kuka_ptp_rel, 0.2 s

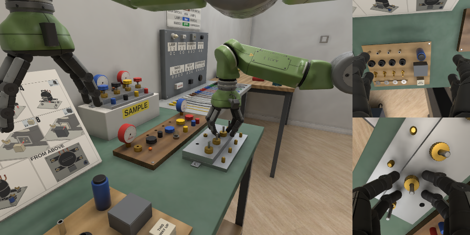R joints -9 -15 25 93 134 128 100, 403 -144 29, 0 0 -100, 72 69 0, 34, tips 19 -25 147, 18 25 147, -18 25 146, -18 -25 147. L joints 16 -2 77 35 125 142 -161, 529 323 213, 0 0 -100, 0 -100 0, 126, tips 18 74 147, 18 -74 147, -18 -74 147, -18 74 147. Torso joints 845. Base. Camera 156 473 323, 55 -76 -35, -81 -59 0

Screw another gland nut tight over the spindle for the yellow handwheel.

R: PTP_REL {A1 -0.37, A2 -0.91, A3 2.19, A4 -1.79, A5 0.44, A6 -0.77, A7 -23.17}
L: PTP_REL {A1 -0.01, A2 0.08, A3 -0.07, A4 -0.03, A5 0.02, A6 -0.03, A7 0.02}
